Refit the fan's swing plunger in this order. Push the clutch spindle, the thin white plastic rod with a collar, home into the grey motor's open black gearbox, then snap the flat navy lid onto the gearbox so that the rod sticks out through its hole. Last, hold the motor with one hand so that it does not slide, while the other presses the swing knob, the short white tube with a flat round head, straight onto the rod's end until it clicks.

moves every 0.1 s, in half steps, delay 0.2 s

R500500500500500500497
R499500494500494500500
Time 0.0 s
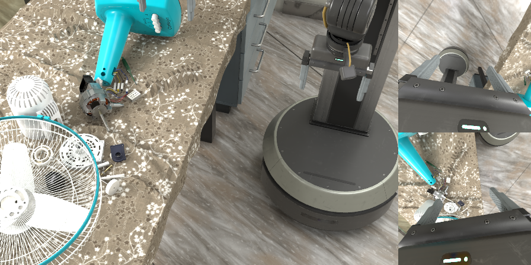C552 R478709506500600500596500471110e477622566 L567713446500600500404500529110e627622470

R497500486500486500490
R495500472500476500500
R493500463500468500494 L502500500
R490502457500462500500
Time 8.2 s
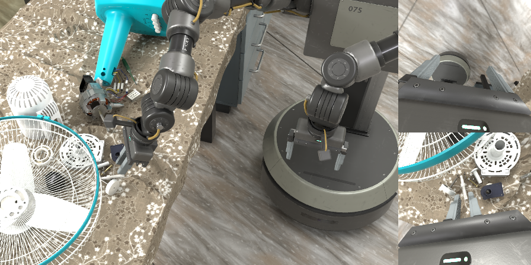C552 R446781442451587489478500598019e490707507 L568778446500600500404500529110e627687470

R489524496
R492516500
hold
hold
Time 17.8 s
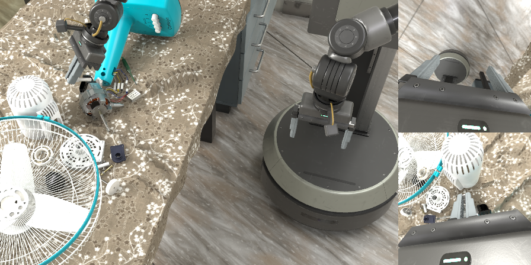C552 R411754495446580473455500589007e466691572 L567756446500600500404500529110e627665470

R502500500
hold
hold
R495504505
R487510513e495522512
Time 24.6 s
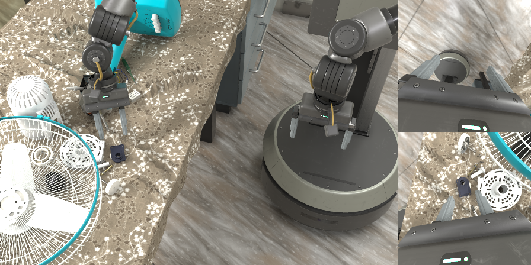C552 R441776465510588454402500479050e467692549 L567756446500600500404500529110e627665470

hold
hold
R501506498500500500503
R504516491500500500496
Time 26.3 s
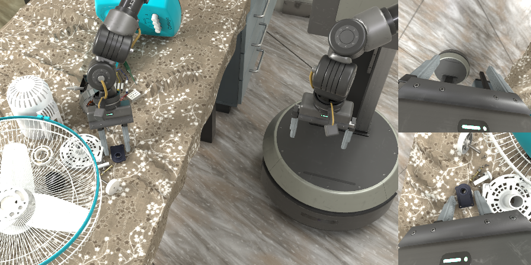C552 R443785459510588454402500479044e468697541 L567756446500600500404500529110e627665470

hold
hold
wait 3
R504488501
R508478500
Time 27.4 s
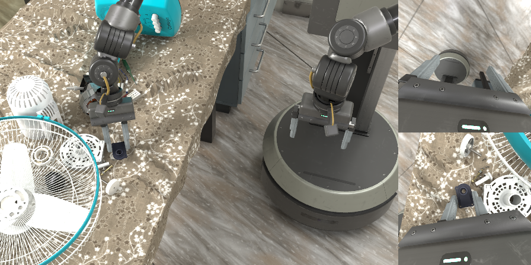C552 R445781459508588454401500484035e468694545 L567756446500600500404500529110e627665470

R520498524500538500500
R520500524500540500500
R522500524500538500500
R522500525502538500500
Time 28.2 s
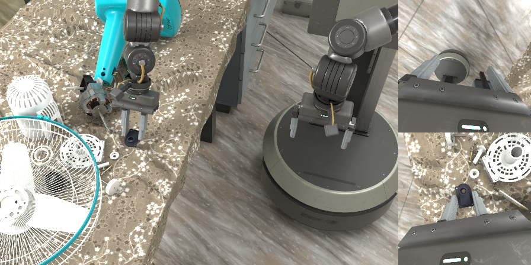C552 R454780469483588456407500536035e466692556 L567756446500600500404500529110e627665470

R520500524502536500500
R520502522502534500500
R517508519500528500500
R513514513500520500500
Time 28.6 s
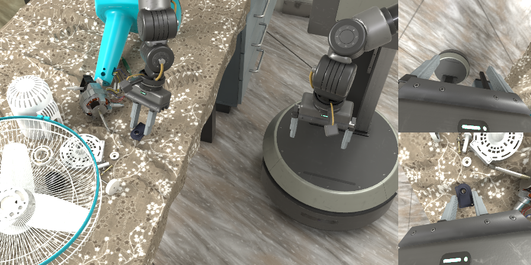C552 R458780474473588462419500559035e467690554 L567756446500600500404500529110e627665470

R508520508500510500500
R503524503502504500500
R500524502
R500518500500500500514
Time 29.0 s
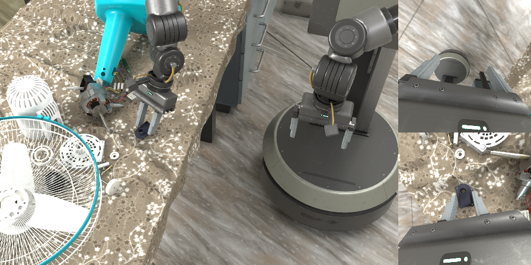C552 R460784476469588465425500566035e467690552 L567756446500600500404500529110e627665470

R500510500498500500511
hold
hold
hold
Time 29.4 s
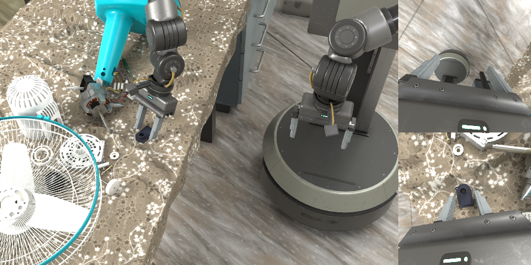C552 R460786476469588465426500567046e467691551 L567756446500600500404500529110e627665470

hold
R500498500492500508500
R500496500482500519500
R500494500473500525500
R500492498469500526500
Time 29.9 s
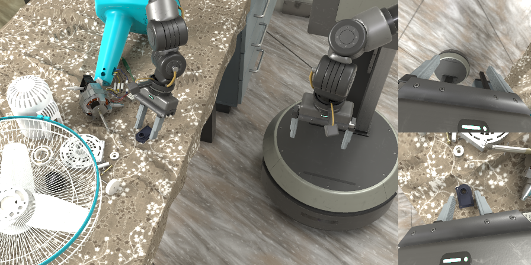C552 R460786476466586461425500567046e467692552 L567756445500600500404500529110e627665470

R500492498469500526500e489530533
R500492498469500526500e490532529
R501492498471500525500e493532532
R500492502476500522500e492538529
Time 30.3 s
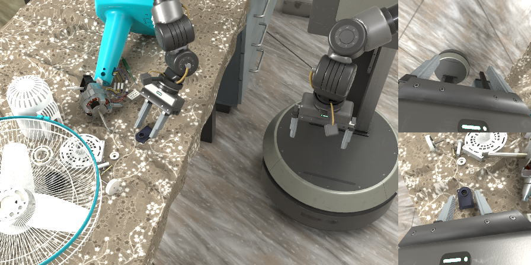C552 R459785475450565443425500567046e465699559 L567756446500600500404500529110e627665470

R499492502485500514500e495526524
Re497514515
hold
hold
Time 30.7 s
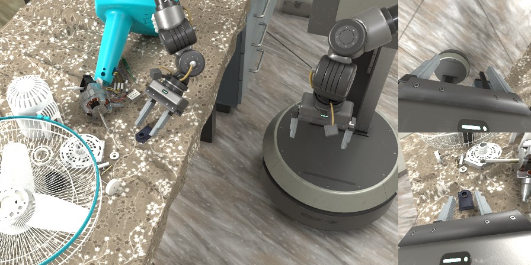C552 R459784476443553437426500567046e464703563 L567756446500600500404500529110e627665470

R500500500
hold
hold
R502504500
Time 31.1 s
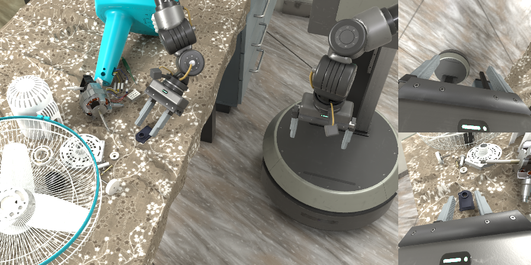C552 R459783476444553437425500567046e464704563 L567756446500600500404500529110e627665470

R504508499e502496481
R503512497e502490475
R501510498e503488477
R502506500e502496489
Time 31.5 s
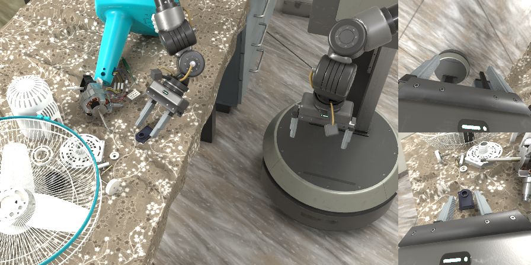C552 R460785476444553437425500567046e464703561 L567756446500600500404500529110e627665470

hold
hold
R500500500500500500490
R500500500500500500460
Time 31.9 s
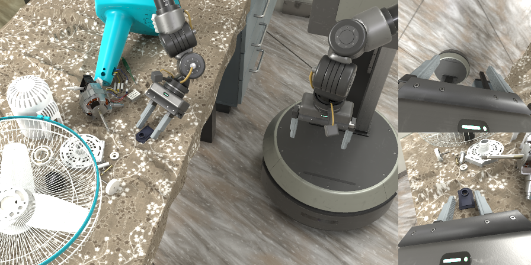C552 R460786476444553437425500567046e464703559 L567756446500600500404500529110e627665470

R500500500500500500460
R500498500500500500490
R502498500500500500490
R502500500500500500490
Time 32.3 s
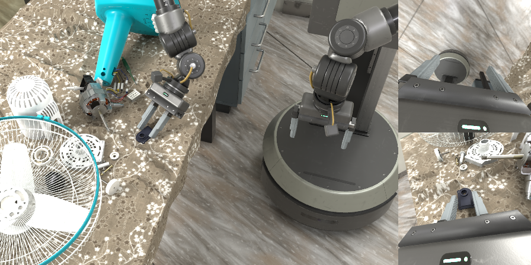C552 R460786475444553437425500567035e464703560 L567756446500600500404500529110e627665470

R500500500500500500490
hold
hold
hold
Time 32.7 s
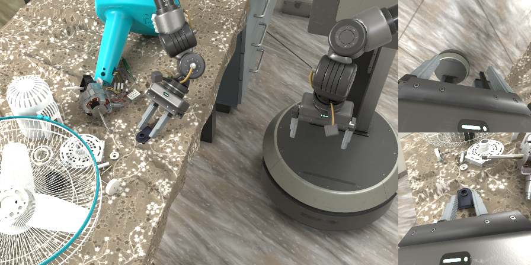C552 R460786475444553437425500567035e464703559 L567756446500600500404500529110e627665470

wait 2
R502490500
R502476500
R502452500
R498434500502500500500
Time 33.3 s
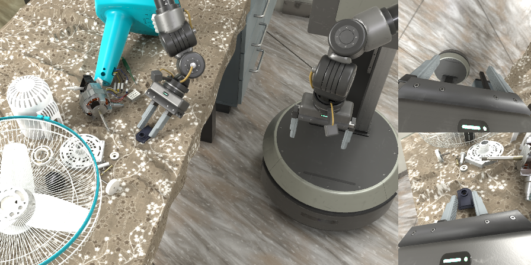C552 R460785475444553436425500566035e464702560 L567756446500600500404500529110e627665470

R489426505505502495500
R474428512508506492500
R456440521513512485500
R439450529518516479500
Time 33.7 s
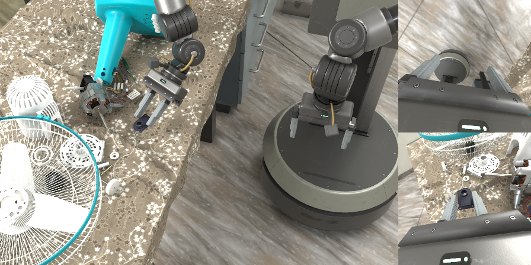C552 R458770476445556438426501567035e466692565 L568756446500600500404500529110e627665470

R430456533521518475500
R426460536522518472500
R426464536522518472500
R424470536522518472500
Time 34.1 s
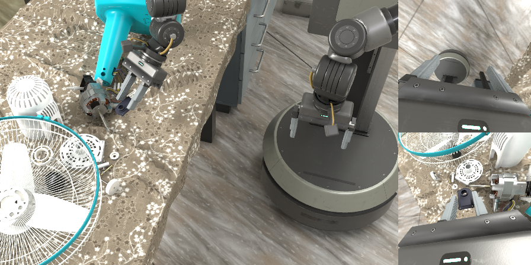C552 R444760483450572453434504575035e469683571 L567756446500600500404500529110e627665470

R424480536522516472500
R424488536521516475500
R422498537521516475500
R420506537521516475500
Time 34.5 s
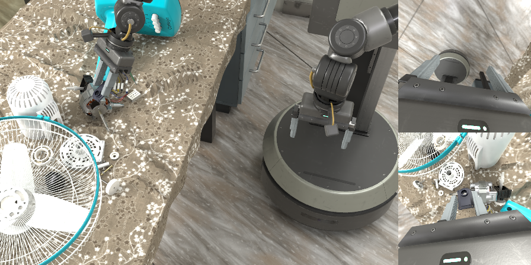C552 R428756491462587470444504583035e471677568 L567756446500600500404500529110e627665470

R424508536519516477500
R432508535518514479500
R450504524513510485500
R469500516508506492500
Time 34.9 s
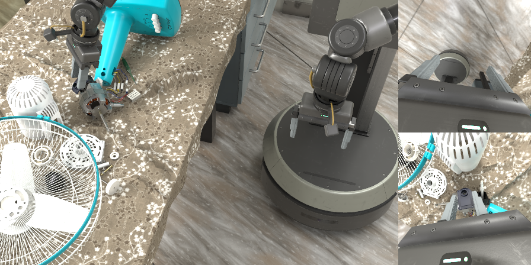C552 R413758498476596486454501589035e472677553 L567756446500600500404500529110e627665470

R487498507
R497498503
hold
hold
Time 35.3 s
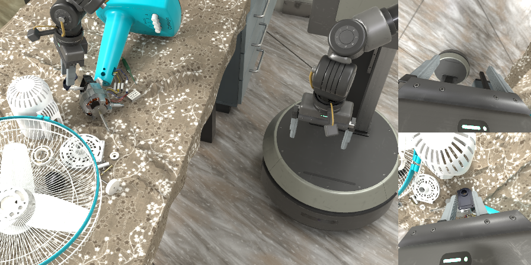C552 R409758500479597490456499590035e473678547 L567756446500600500404500529110e627665470

hold
R495506503500500498500
R488514509501500496500
R479528515503502493500
R473536517502500491500
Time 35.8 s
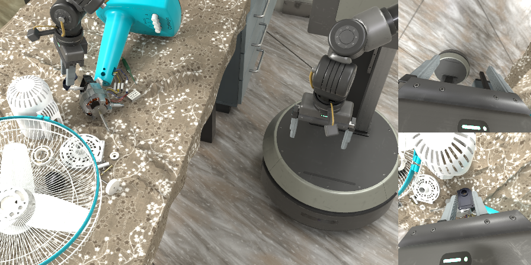C552 R409758500479597490456500590035e472679546 L567756446500600500404500529110e627665470

R479538517504500491500
R491532514504500491500
R507520511
R519512510501500498500
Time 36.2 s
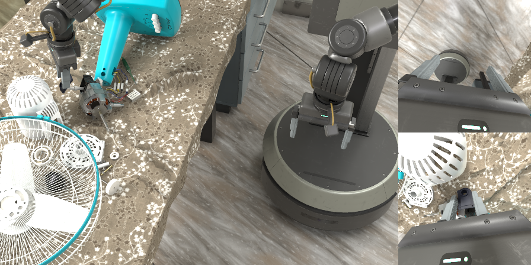C552 R404766504486599493457501590035e471687540 L567756446500600500404500529110e627665470

R521508509
R518506508501500498500
R511504504
hold
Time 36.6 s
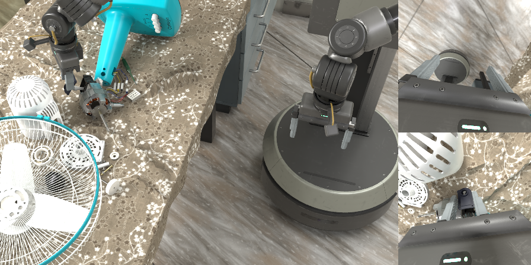C552 R407769506488599494457501590035e470686543 L568756446500600500404500529110e627665470

hold
hold
hold
R505502503
R507504504
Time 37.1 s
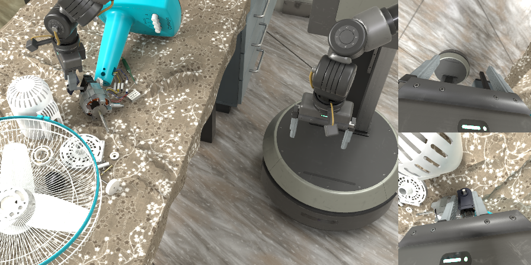C552 R408769506489599494457500590035e470686543 L567756446500600500404500529110e627665470

R509506504
R507506504500500498500
R505506503504502489500
R501504504509502479500
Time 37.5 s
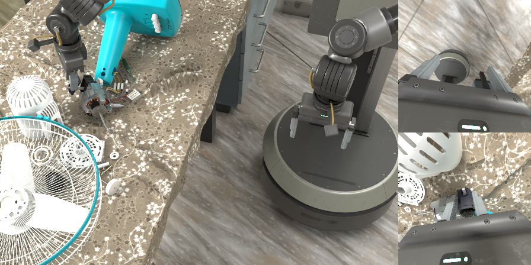C552 R409770506489599494457500590035e470686545 L567756446500600500404500529110e627665470

R502504500512500474500
R503502497513498476500
R504500499509498486500
R502498501503500493500
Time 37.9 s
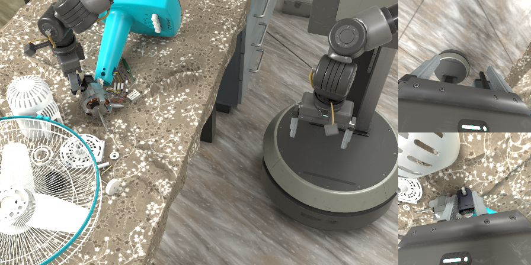C552 R409771507503600500458501591035e472695531 L567756445500600500404500529110e627665470

L502498501
hold
hold
hold
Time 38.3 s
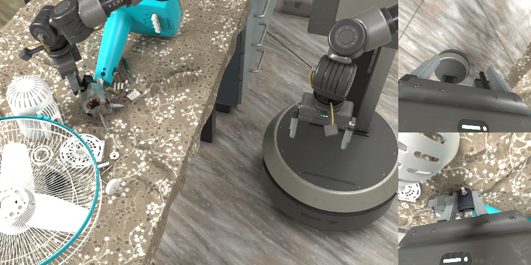C552 R410771507508600503457501590035e472698529 L567756446500600500404500529110e627665470

R507502503e500484508
R512504505e500470516
R514506507
R514506507500502502500
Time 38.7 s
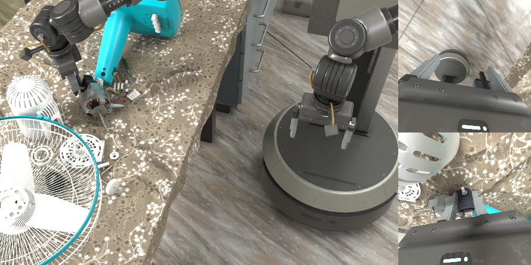C552 R410771507508600503457501590035e472697529 L567756445500600500404500529110e627665470

R514506505
R511504504500500500514
R505502503500500500509
R502500501
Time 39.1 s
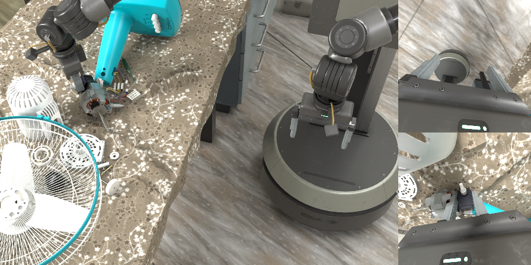C552 R413773508507600503458500591035e472692533 L568756446500600500404500529110e627665470

hold
hold
hold
hold
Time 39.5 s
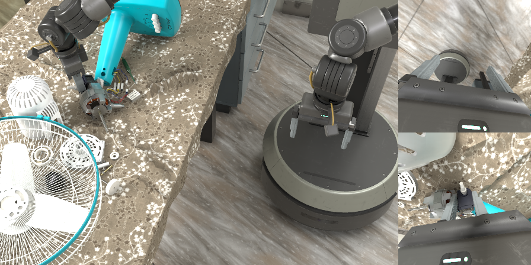C552 R413773509507600503458500591035e472691534 L567756446500600500404500529110e627665470

hold
hold
hold
R498484500
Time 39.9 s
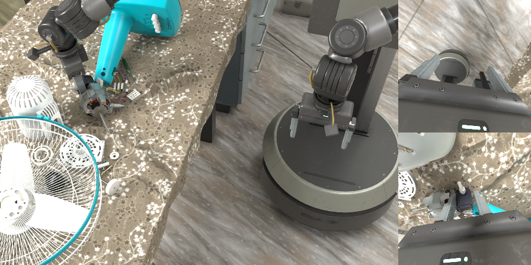C552 R413773509507600503458500591044e472691534 L567756446500600500404500529110e627665470

R499466502500498500506
R500446502502496500500
R503440503502494501504
R507454503507484504500
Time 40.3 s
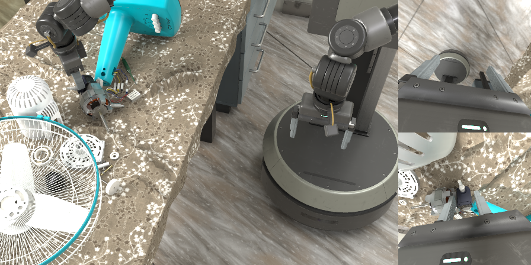C552 R413767509507600503457500590050e473688533 L567756446500600500404500529110e627665470

R514478505512472505500
R515494505514464507500
R515498503514464509504
R517500504515464511500
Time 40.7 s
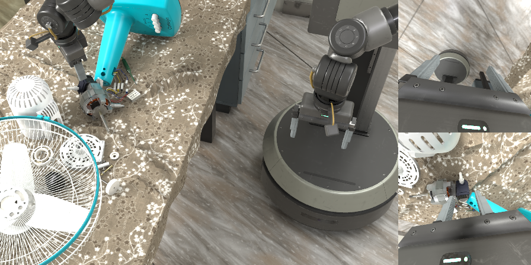C552 R415761510502599511442493581048e476681531 L568756446500600500404500529110e627665470

R517498504516464508506
R515498503516464508500
R515500501514464509508
R515502501514464509500
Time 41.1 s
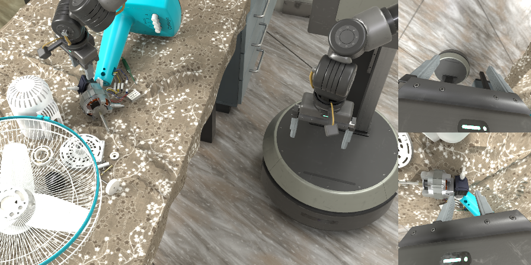C552 R418761511493598520426481565048e479676530 L568756446500600500404500529110e627665470

R515502501514462509500e515478494
R512504499514464509500e508488500
R512506497514464509503e501492506
R512508497514464509500e497496507
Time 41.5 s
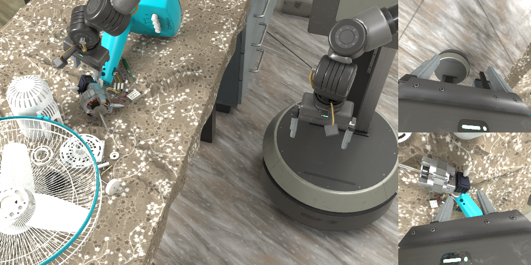C552 R421762511479594527413469538056e483670528 L568756446500600500404500529110e627665470

R511508495514464509500e494500510
R509510496514464509500e493504512
R509512496514464509504e491508513
R509514496514464509500e489510513
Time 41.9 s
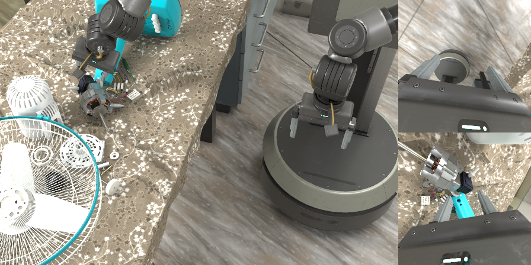C552 R423764510465589529409461511059e482670530 L568756446500600500404500529110e627665470

R509512494514464509500e490508509
R509512494516464508500e490510509
R508512492514464507503e493508504
R509512494512468507500e498504500
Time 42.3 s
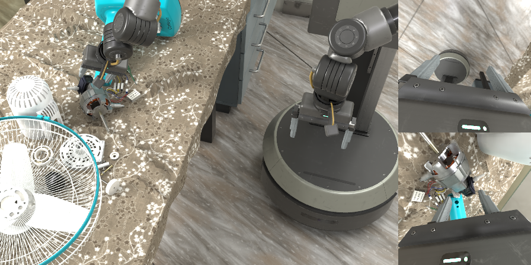C552 R425766509452583528412456482063e480671533 L568756446500600500404500529110e627665470

R507510494510474506500e497504503
R505506497507484504500e497506503
R501502498502494501500
hold
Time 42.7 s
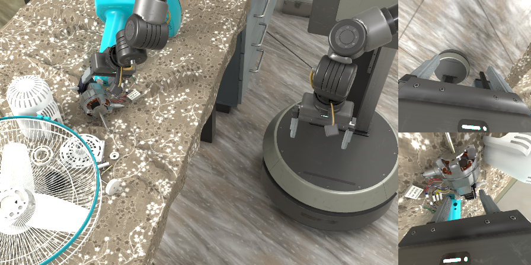C552 R426768507444579524419454463066e480672533 L568756446500600500404500529110e627665470

hold
hold
R497504503
R491512506
R483522508
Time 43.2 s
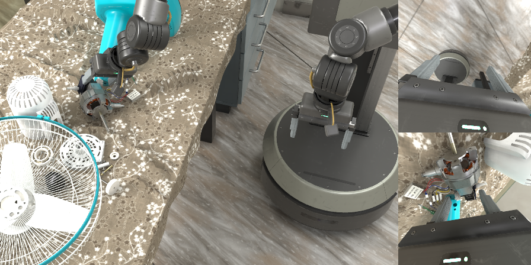C552 R426769507444579524419454463066e479673533 L568756446500600500404500529110e627665470

R480526509
R481526509
R485522508
R489518505
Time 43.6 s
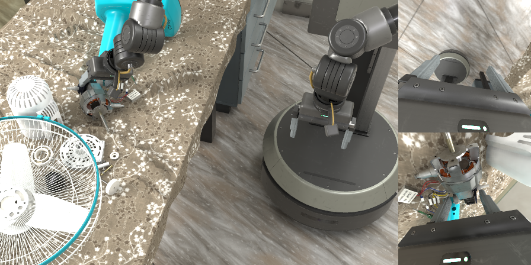C552 R422774509444579524419454463066e478676533 L567756446500600500404500529110e627665470

R491512504
R495506503
hold
R502500500
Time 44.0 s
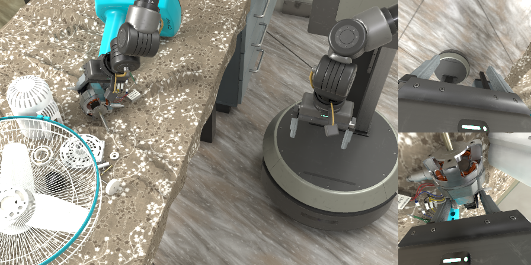C552 R420776510444579524419454463066e477679533 L568756446500600500404500529110e627665470

R502498500500500500460
R502498500500500500460
R500500500500500500460
R500500500500500500460
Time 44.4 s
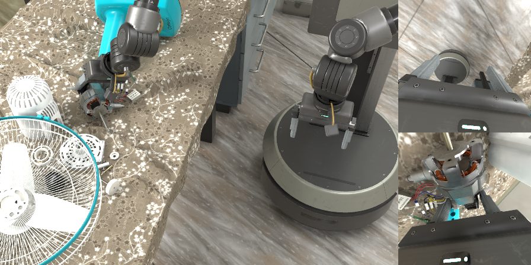C552 R420776510444579524419454463063e477679533 L568756446500600500404500529110e627665470

R500500500500500500460
R500500500500500500460
R500500500500500500460
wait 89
R500500500500500500514
R500500500500500500511
hold
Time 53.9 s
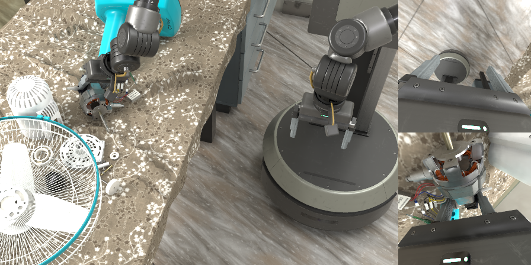C552 R420777510444579524419454463053e477679533 L568756446500600500404500529110e627665470

hold
hold
R502498500
hold
hold
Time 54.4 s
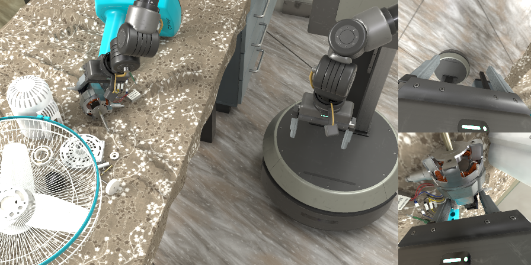C552 R420777510444579524419454463064e477679533 L568756446500600500404500529110e627665470

R500500500
hold
R504496499
R509488496
R519474491
R528458487
R532452480496504499497
R529460475489510498500
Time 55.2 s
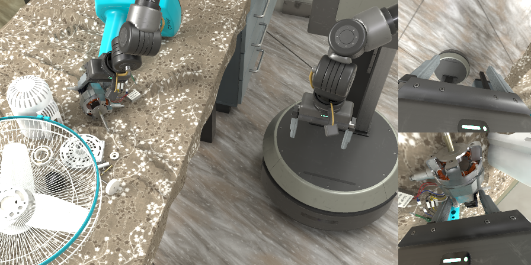C552 R422773509444579524419454463064e478675533 L567756446500600500404500529110e627665470

R521472468481518498490
R513482460475524498494
R508486457473526498497
R508488457471528499500
